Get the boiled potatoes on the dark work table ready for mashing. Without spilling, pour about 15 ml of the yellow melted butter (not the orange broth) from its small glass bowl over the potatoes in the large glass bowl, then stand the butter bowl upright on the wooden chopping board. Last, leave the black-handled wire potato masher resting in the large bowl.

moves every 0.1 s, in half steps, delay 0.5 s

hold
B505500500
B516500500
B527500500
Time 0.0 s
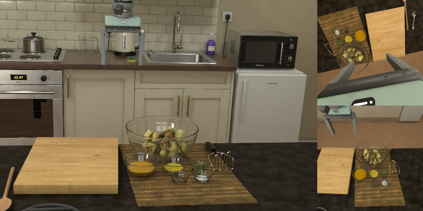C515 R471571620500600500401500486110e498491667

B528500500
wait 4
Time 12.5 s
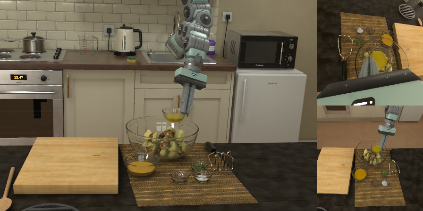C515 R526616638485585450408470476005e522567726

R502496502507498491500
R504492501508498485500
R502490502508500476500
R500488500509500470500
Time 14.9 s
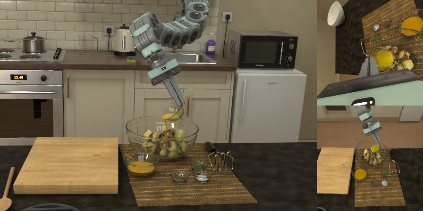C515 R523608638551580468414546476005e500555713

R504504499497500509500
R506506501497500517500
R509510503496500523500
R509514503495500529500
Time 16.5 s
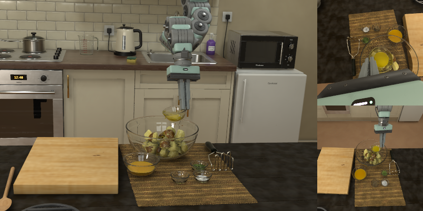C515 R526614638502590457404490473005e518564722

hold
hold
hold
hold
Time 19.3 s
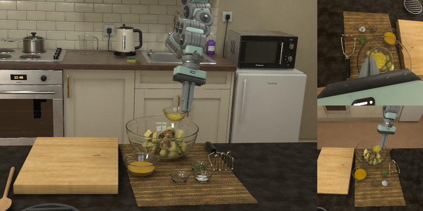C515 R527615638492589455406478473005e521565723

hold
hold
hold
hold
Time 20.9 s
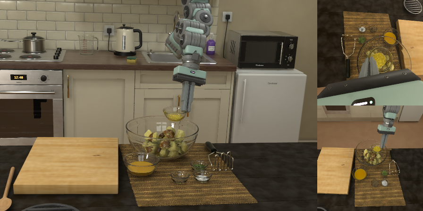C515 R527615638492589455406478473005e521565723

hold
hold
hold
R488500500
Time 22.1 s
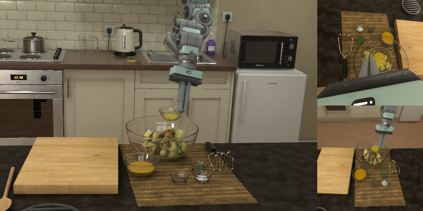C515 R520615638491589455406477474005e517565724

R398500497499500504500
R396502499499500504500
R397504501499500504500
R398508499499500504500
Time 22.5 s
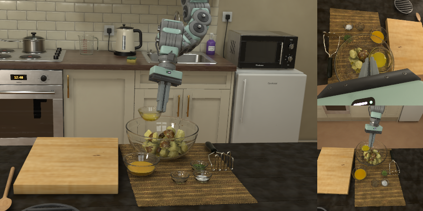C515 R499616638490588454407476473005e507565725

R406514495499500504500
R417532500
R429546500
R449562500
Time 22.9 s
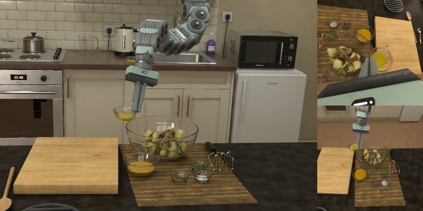C515 R477616637488588454408473472005e500562723

R465568500498500502500
R482568503
R490558500
R498544498
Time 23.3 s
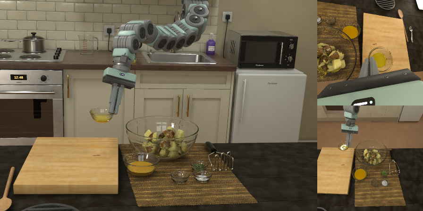C515 R458621637487587453408472472005e495560719

R502528498
R502516500
R502510500
hold
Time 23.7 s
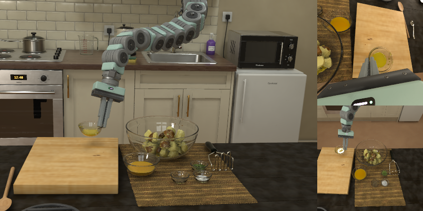C515 R451635637487587453408471472005e493564716

hold
hold
hold
hold
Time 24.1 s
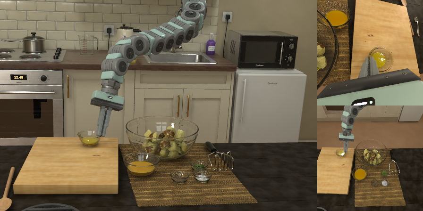C515 R451641637486587453408471472005e493565716

hold
hold
hold
hold
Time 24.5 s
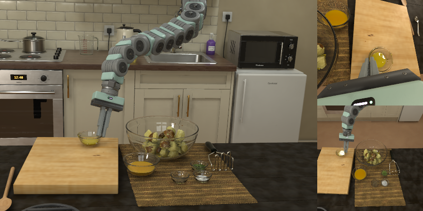C515 R451641637486587453408471473005e493565716

hold
hold
hold
hold
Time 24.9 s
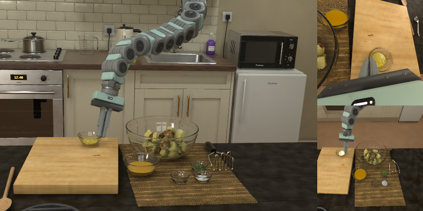C515 R451641637486587453408471473005e493565716

hold
hold
hold
hold
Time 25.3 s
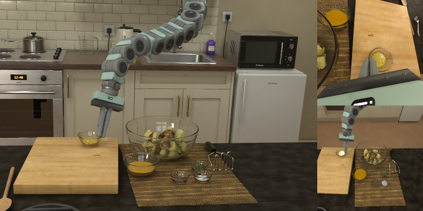C515 R451641637486587453408471473005e493565716

hold
hold
hold
hold
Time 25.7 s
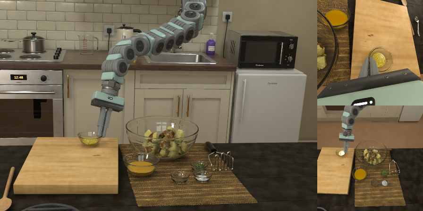C515 R451641637486587453408471473005e493565716

hold
hold
hold
hold
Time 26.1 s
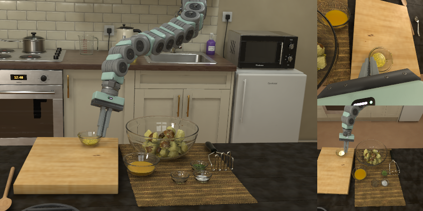C515 R451641637486587453408471473005e493565716

hold
hold
hold
hold
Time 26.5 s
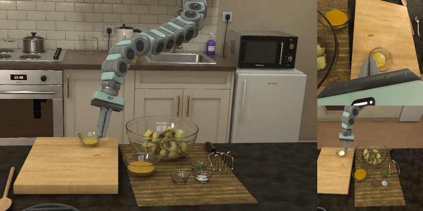C515 R451641637486587453408471473005e493565716

hold
hold
hold
hold
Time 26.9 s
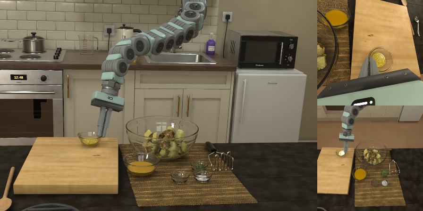C515 R451641637486587453408471472005e493565716

hold
hold
hold
hold
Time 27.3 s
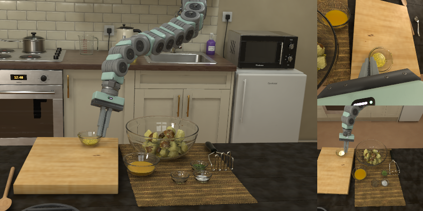C515 R451641637486587453408471472005e493565716

R500502500500500500513
hold
hold
hold
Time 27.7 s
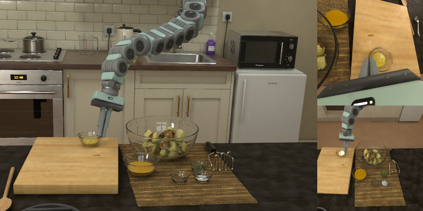C515 R451641637486587453408471472005e493565716

hold
hold
hold
hold
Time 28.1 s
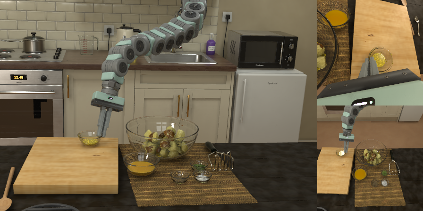C515 R451641637486587453408471473008e493566716

hold
hold
R500494502
R501484508
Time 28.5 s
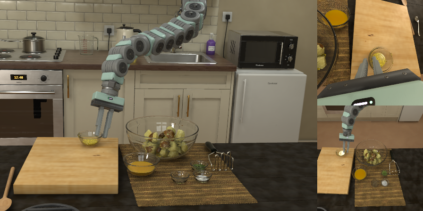C515 R451641637486587453408471472018e493566716

R506468511
R511454514500502500500e506496525
R523440514500502498500
R535426513497504496527
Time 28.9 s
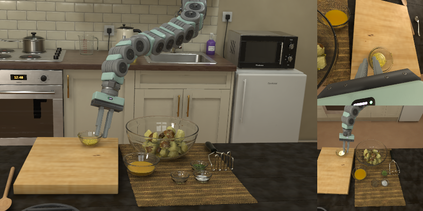C515 R451641637486587453408471472018e493566716

R550434510497504496500
R572450508497504494500
R590468505497506494500
R605488509497506494500
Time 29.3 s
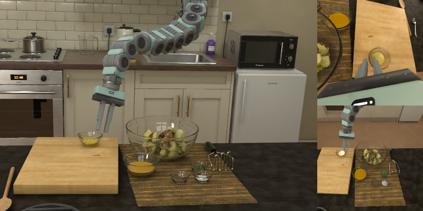C515 R453633639486587453408470473018e494565722

R615498509497504492500
R617502509497504492500
R615504509497506492500
R617502509497506492500
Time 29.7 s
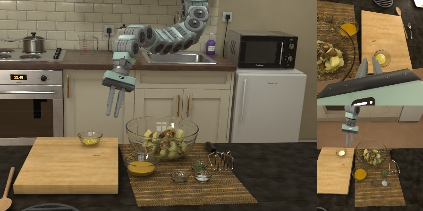C515 R465620641486586451407472477019e495565729

R615500509497504494500
R615498507495504495500e544524497
R615500507495506493500e552524495
R615502509497506492500
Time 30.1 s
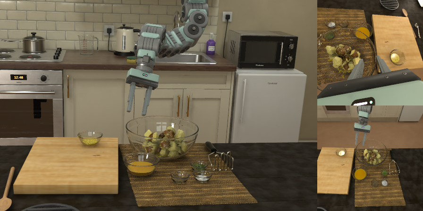C515 R489619643487585449405475481045e500569735

R613506508497506494500
R611508508497504496500
R605520509497504496500
R598530506497504494500
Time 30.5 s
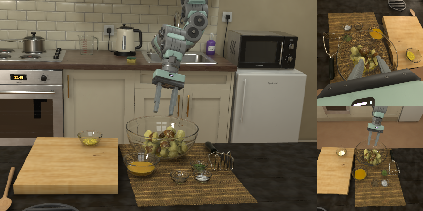C515 R513619645488584447404477486045e509573735

R584540506
R568540505500502498500
R547534504500502498500
R529522503
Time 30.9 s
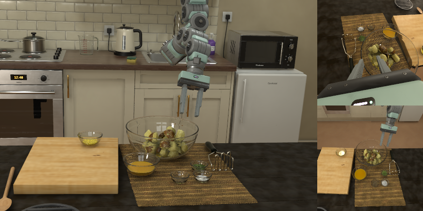C515 R536621647489583445402480490045e523578734

R513510504
hold
hold
hold
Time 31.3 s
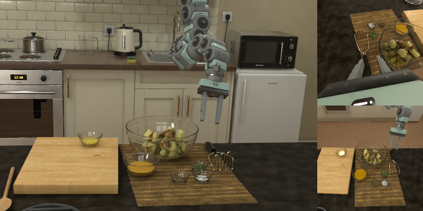C515 R553629648489583445402482493045e534583734

hold
R500508498
R497516496
R497530494
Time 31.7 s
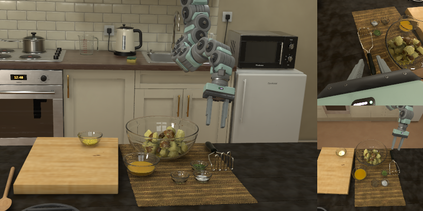C515 R555631649490583445402483493045e535584735

R496542490
R496554488
R496560487
R495556485
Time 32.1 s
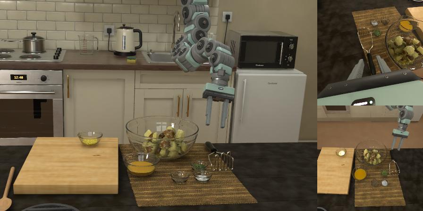C515 R555632649490583445402483493045e535585735

R496550487
R496536487498498500500
R498526488
R498514490
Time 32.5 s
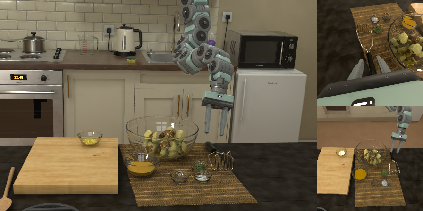C515 R554641646489583445402483493045e537589735

R501506492
hold
hold
R500502500500500500460
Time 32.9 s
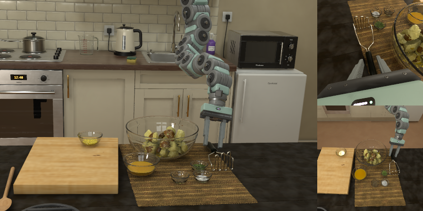C515 R553651644490583445402483492045e539592735

R500502500500500500460
R500500500500500500460
hold
R498500500500500500460
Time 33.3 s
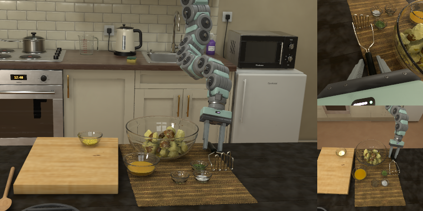C515 R553652642490582444402483492045e540593734

R498500500500500500466
hold
R500500500
hold
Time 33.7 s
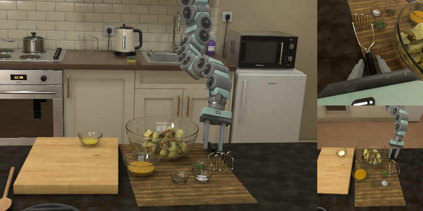C515 R553652642490582444402483492038e540593734

hold
hold
hold
R500488500
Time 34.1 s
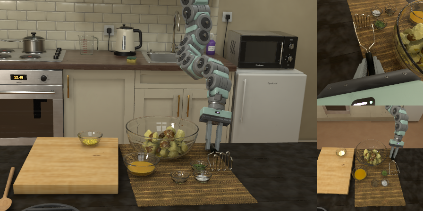C515 R553652642490582444402483492023e540593735

R502474500
R502450500
R504428499e486462488
R502410500
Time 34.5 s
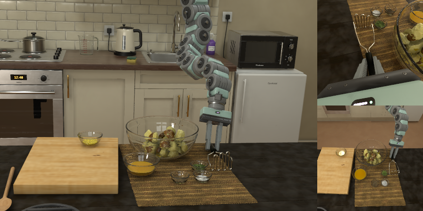C515 R553652642490582444402483492023e540593735

R504400497
R504402497
R502414498
R504438497
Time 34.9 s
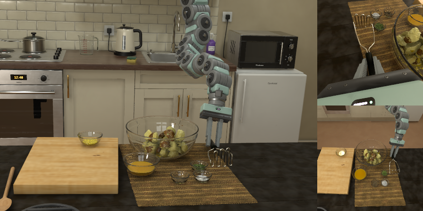C515 R554645643490582444402483492023e538588733

R500462500
R500482500
hold
hold
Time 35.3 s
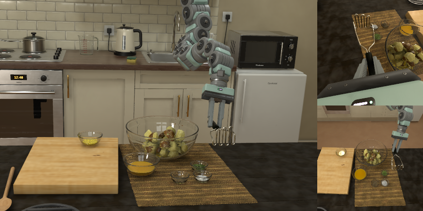C515 R554626643490582444402483492023e536579730

hold
hold
hold
hold
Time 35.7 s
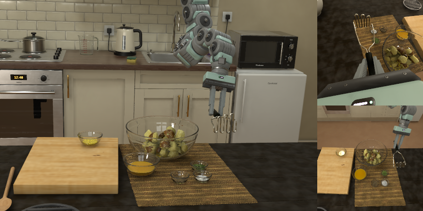C515 R554618642490583444402483492023e536576728

hold
R502498498
hold
hold
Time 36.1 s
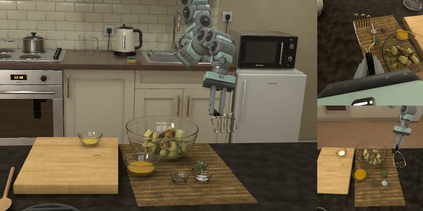C515 R554618642490583444402483492023e536576728

hold
R490500504500502500500
R477498506
R455496511502504500500
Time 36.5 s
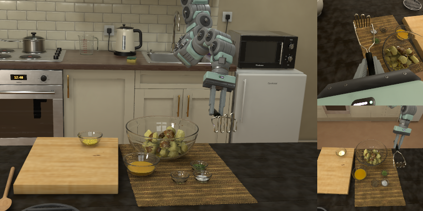C515 R554618642490583444402483492023e536576728

R436496517504506499500
R419496524506508499500
R407500528508508501500
R401504527508510501500e436488517
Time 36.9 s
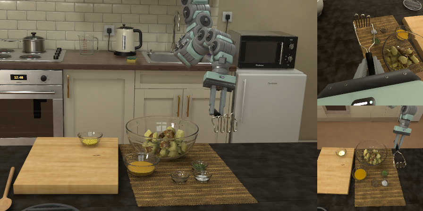C515 R553618643490583444402483493023e535576729

R401506527508512501500e438486516
R401506529510512500500
R401508529510512500500
R409510525510512498500
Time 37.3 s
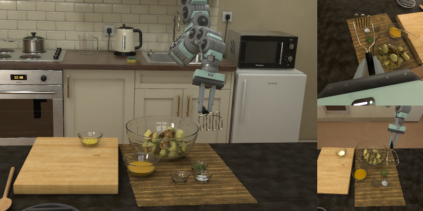C515 R539617647488584447401483496023e524575731

R417514524512512500500e461476507
R434520519516510499500e477476496
R453524512518508499500
R477532506520504499500
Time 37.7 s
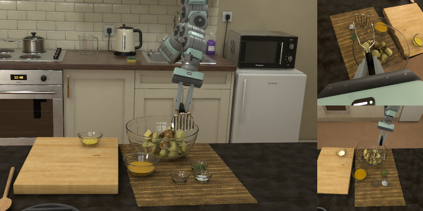C515 R518619652483587454402483503023e511572735

R492532503520500499500
R498530502518500499500
R500524502516500499500
R502514502510500500500
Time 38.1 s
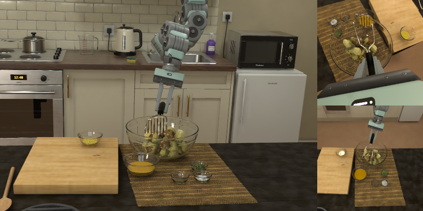C515 R502623657481592465402483509023e506569734

R502506500
R500504502502500502500
hold
hold
